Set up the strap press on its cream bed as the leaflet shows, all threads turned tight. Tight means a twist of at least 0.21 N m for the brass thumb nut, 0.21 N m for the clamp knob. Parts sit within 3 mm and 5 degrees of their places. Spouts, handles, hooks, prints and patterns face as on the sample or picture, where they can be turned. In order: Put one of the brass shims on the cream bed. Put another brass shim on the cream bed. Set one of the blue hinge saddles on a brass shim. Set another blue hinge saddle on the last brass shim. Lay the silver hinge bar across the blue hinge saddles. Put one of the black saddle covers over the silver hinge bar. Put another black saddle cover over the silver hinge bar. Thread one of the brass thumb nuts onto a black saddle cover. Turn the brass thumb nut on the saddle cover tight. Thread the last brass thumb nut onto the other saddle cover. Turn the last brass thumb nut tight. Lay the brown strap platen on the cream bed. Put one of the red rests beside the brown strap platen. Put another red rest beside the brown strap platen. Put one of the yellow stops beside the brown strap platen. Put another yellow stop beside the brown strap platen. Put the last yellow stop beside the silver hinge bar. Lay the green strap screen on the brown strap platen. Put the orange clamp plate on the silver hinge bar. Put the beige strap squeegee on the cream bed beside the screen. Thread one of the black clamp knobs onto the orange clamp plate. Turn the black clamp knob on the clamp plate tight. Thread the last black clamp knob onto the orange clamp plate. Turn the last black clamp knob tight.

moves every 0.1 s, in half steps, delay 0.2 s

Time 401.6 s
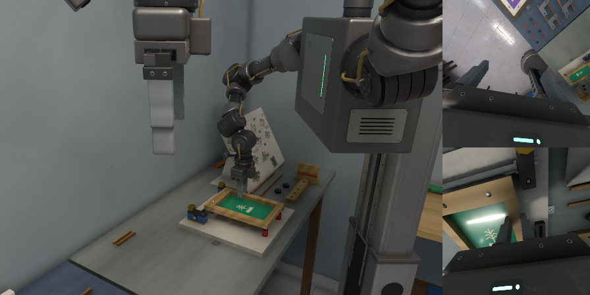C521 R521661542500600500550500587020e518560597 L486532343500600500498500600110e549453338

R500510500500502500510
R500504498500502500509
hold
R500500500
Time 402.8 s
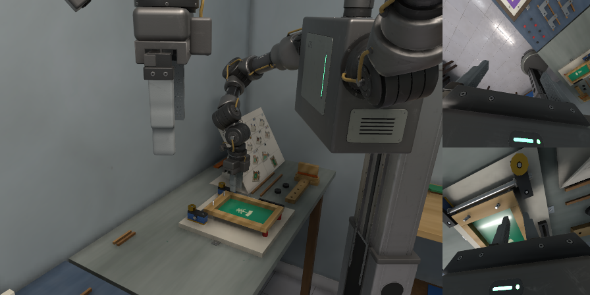C521 R513654546499600500566500575029e517555600 L486532343500600500498500600110e549453338

R396498556500586500500
R396508556500586500500
R398516552500586500500
R400526550500582500500e470512473
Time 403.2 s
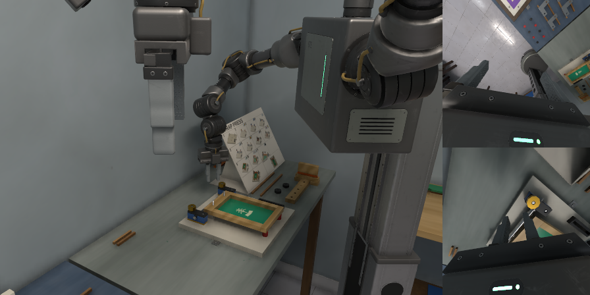C521 R491651558500600500598500521029e517548602 L486532343500600500498500600110e549453338

R409538548502572500500e465520464
R431546535502554500500
R456548523500538502500
R478538513502524502500
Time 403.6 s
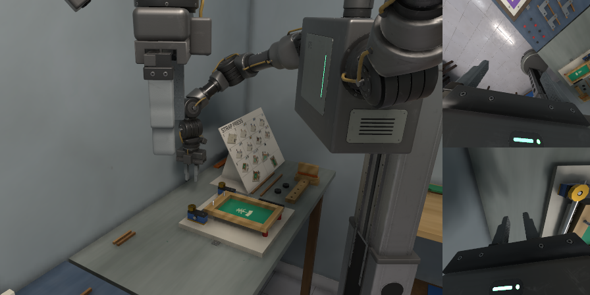C521 R470658568501600500593499464029e511551597 L486532343500600500498500600110e549453338

R493526505502514500500
R498512502
hold
hold
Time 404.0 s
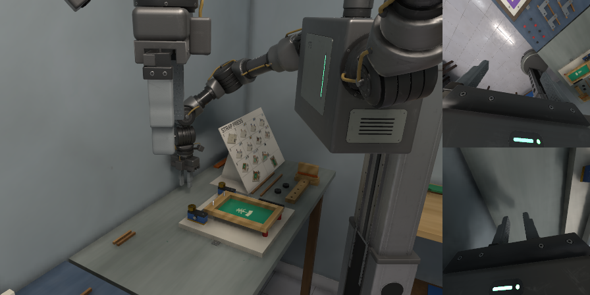C521 R466666570501600500586499449029e508557591 L486532343500600500498500600110e549453338

R502500500
hold
hold
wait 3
R507500509
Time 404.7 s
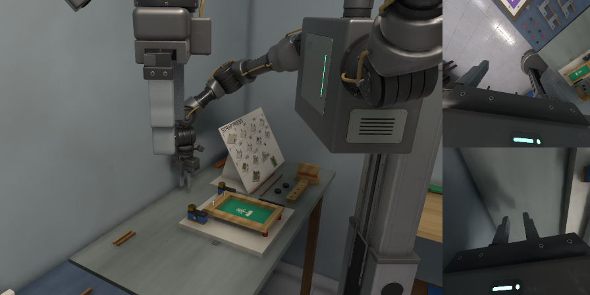C521 R466666570500600500586500449029e508557591 L486532343500600500498500600110e549453338

R515500519
R523500532
R531500544
R534500552
R537500559
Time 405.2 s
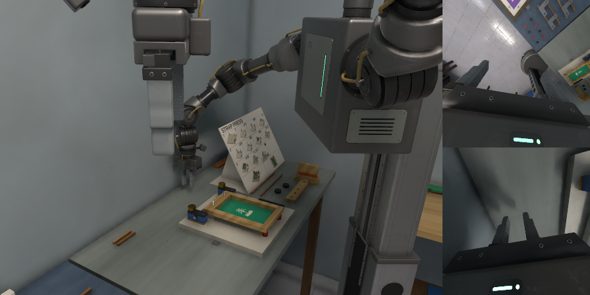C521 R469666575500600501586500449029e511557594 L486532343500600500498500600110e549453338

R537500561
R535498560
R537498561
R537500559
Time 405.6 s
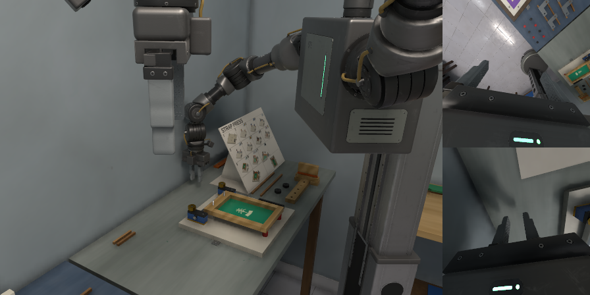C521 R476666587500600500586500450029e519554601 L486532343500600500498500600110e549453338

R537500561e531484523
R535500560e529484521
R534500562e529486519
R537500561
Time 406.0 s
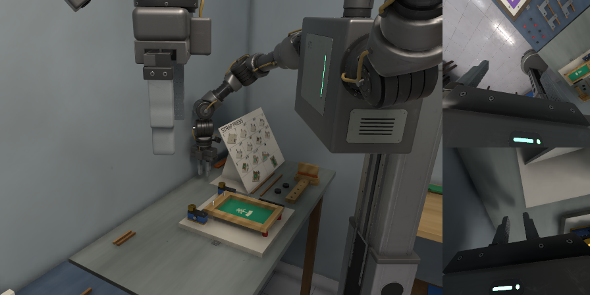C521 R484666600500600500586500450029e526552607 L486532343500600500498500600110e549453338

R537498561
R537500561
R535500560
R532500562
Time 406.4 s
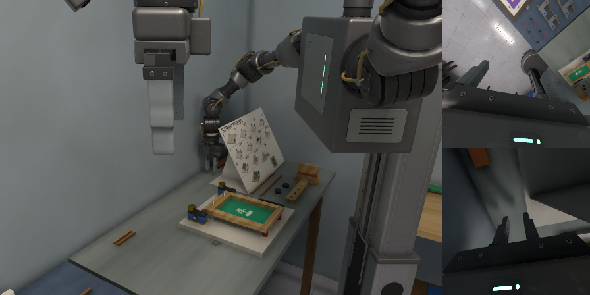C521 R492666614500600500586500449029e532549611 L486532343500600500498500600110e549453338

R532500562
R532500562500500502540
R532500562500500502540
R532500564500500500540
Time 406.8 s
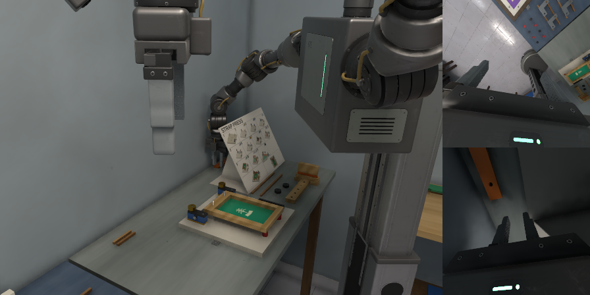C521 R499666627500600500586500449029e537549613 L486532343500600500498500600110e549453338

R528498561500500500534
R527498559
R522500552
R517500541
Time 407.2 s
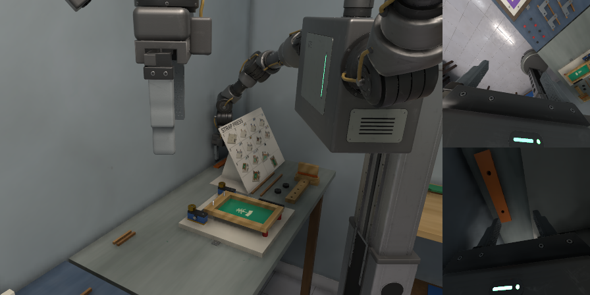C521 R506666641500600500586500450076e539550614 L486532343500600500498500600110e549453338

R511500530
R507500519
R503500509
hold
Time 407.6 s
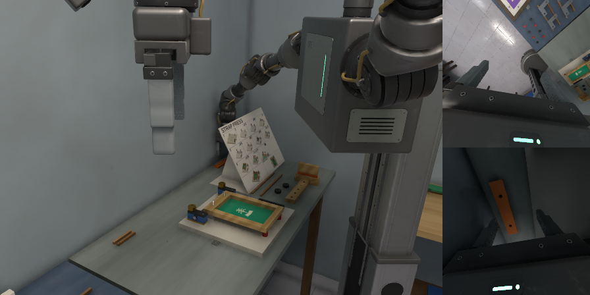C521 R509666651500600500586500450081e539553612 L486532343500600500498500600110e549453338

R500500500
hold
R500500500500500500503
R498504498
R499510496
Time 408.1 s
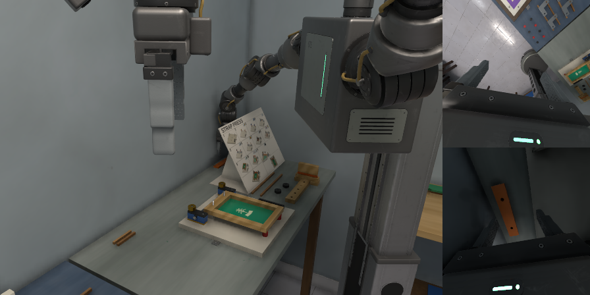C521 R510666652500600500586500450081e538554612 L486532343500600500498500600110e549453338

R499518496
R500528498
R500530500
R500526500
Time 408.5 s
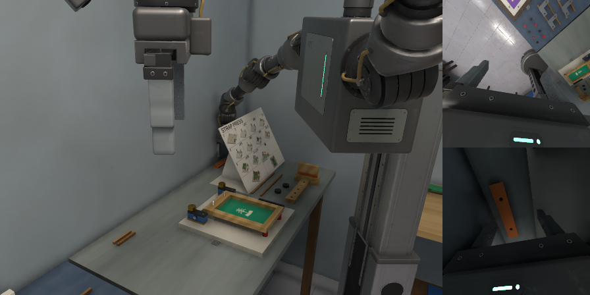C521 R510669651500600500586500450084e538556611 L486532343500600500498500600110e549453338

R500518498
R500512500
hold
hold
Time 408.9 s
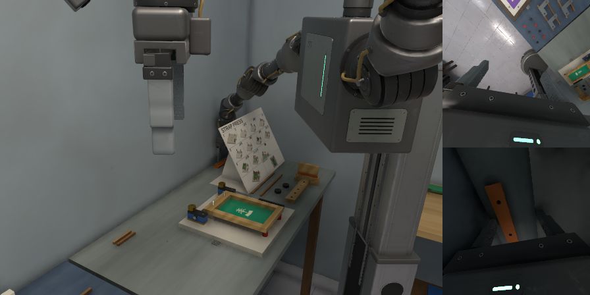C521 R509674651500600500586500450084e535563606 L486532343500600500498500600110e549453338

hold
R500500500500500500460
R500500500500500500460
R500500498500500500460
R500500498500500500460
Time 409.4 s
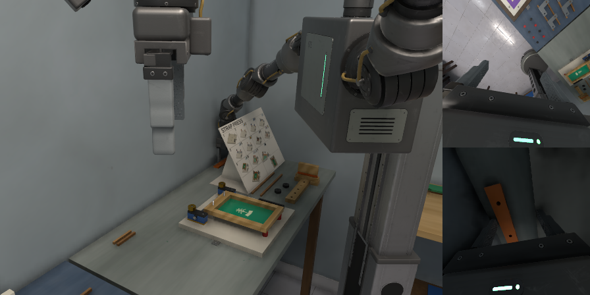C521 R510674651500600500586500450084e535565605 L486532343500600500498500600110e549453338

R500500500500500500460
R500500500500500498460
R500500500500500498462
hold
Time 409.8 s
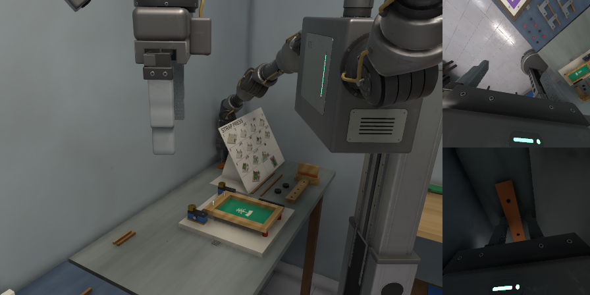C521 R510674651500600500586500450031e535565606 L486532343500600500498500600110e549453338

hold
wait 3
R500488500
R500476498
R497464491
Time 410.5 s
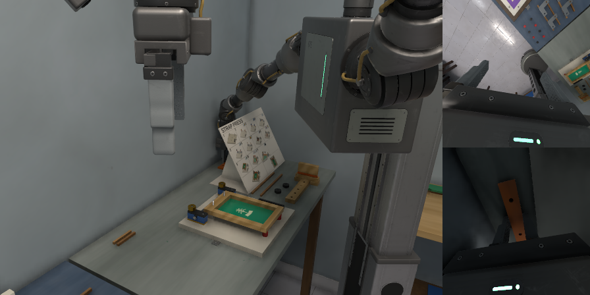C521 R510674651500600500586500450027e534565605 L486532343500600500498500600110e549453338

R493456479
R483466455
R471486430e506460515
R463498417
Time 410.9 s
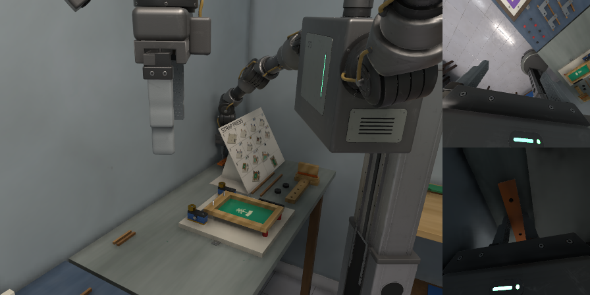C521 R509667649500600500586500450027e538554612 L486532343500600500498500600110e549453338

R458500412
R454500411
R453500407
R453500407
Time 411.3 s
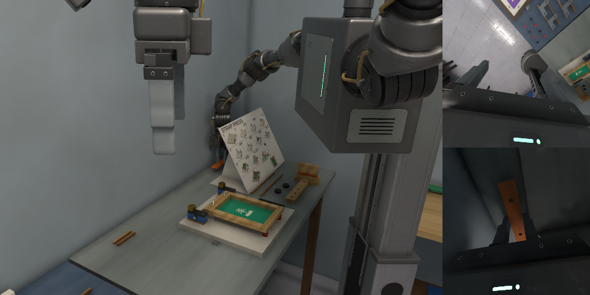C521 R502666632500600500586500450027e538549614 L486532343500600500498500600110e549453338

R448498408
R445498406
R443500401
R441500401e447514465
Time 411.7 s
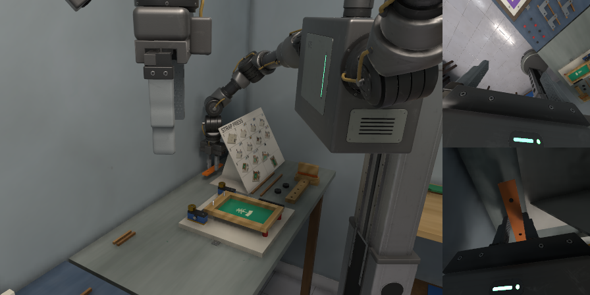C521 R491666612500600500586500449027e532550611 L486532343500600500498500600110e549453338

R443500401e440514458
R443498403
R445496404
R458478410
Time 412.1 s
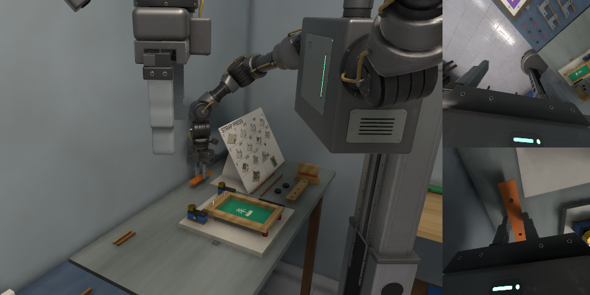C521 R479666590500600500586500450027e521553603 L486532343500600500498500600110e549453338

R481460418
R519450420
R556450420
R575456417e506488511
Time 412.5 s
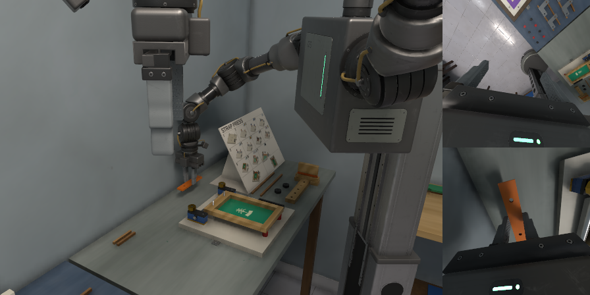C521 R470661570500600500586500449027e512555595 L486532343500600500498500600110e549453338

R577466415500498500500e496496499
R575476413e490508488
R573486415e484518477
R562498429e480520472
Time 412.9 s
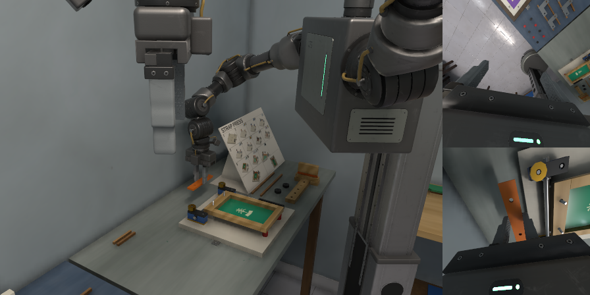C521 R484652553499600500587501450027e512552597 L486532343500600500498500600110e549453338

R550506441
R535514461
R520518479
R507512493
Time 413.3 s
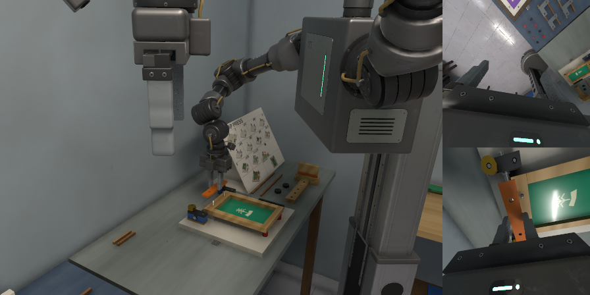C521 R497651537500600500587501450027e509557591 L486532342500600500498500600110e549453338

hold
R500500500
hold
hold
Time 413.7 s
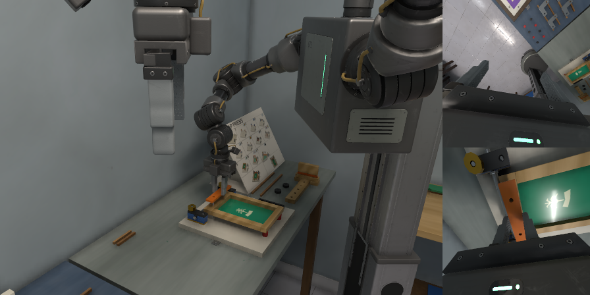C521 R500653534500600500587500450027e508559589 L486532343500600500498500600110e549453338

R500504500
R500508502
R500508502
R500506502
R500506500
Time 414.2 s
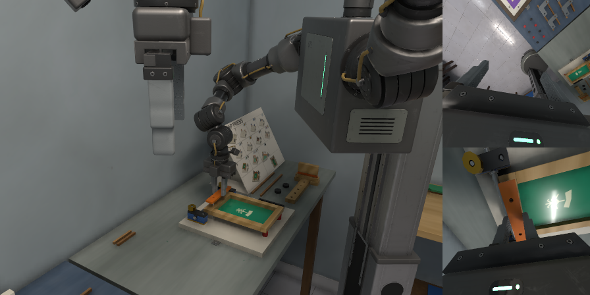C521 R500654534500600500587500450027e508560589 L486532343500600500498500600110e549453338

R500506500
R500506500
R500506500
hold
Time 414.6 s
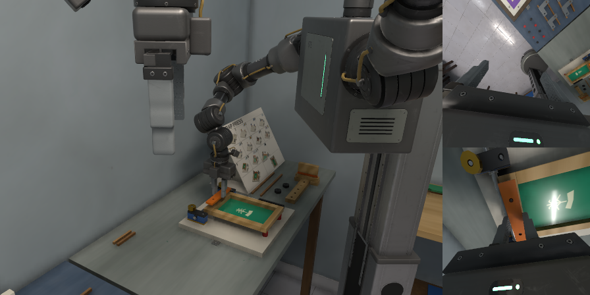C521 R500656534500600500587500450027e509561589 L486532343500600500498500600110e549453338

hold
hold
R502502500
R502506500
R500510500
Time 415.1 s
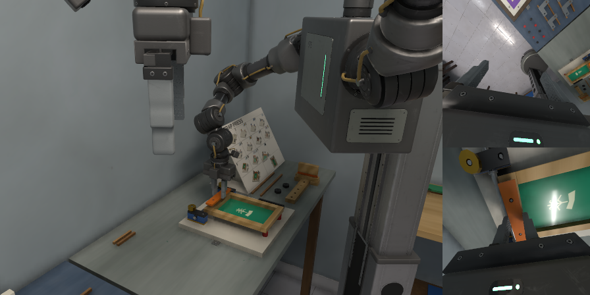C521 R500657534500600500587500450027e509561589 L486532343500600500498500600110e549453338

R500512500
R500510500
R500508500500500500510
R500504500500500500509
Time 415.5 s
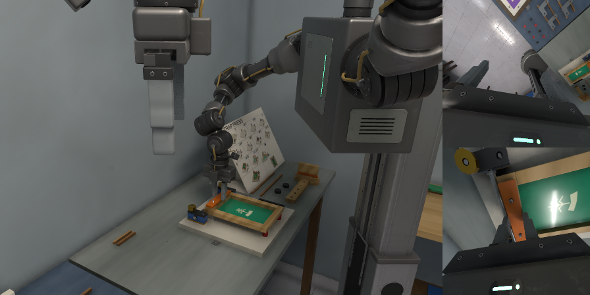C521 R500659534500600500587500450027e510563589 L486532343500600500498500600110e549453338

hold
hold
R500498500
R502488500
R505476505500496500500
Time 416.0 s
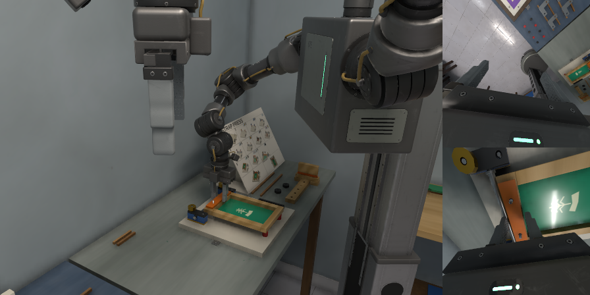C521 R500660534500600500587500450036e510563588 L486532343500600500498500600110e549453338

R527468521500488500500
R555466537500480500500
R576470553500472500500
R593476564500466500504
